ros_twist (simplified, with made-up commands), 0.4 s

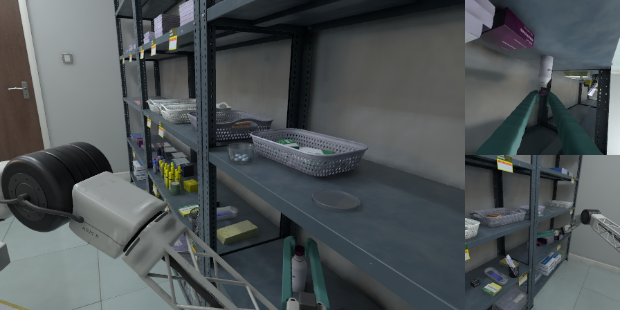R 1135 409 162, -13 99 -7, -99 -13 0, 27. Camera 1171 -335 644, -30 91 -27, 95 32 1

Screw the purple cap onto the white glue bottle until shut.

twist: {linear: {x: 0.002, y: 0.003, z: -0.001}, angular: {x: 0.00, y: 0.00, z: 0.00}}
gripper: {position: 0.000}
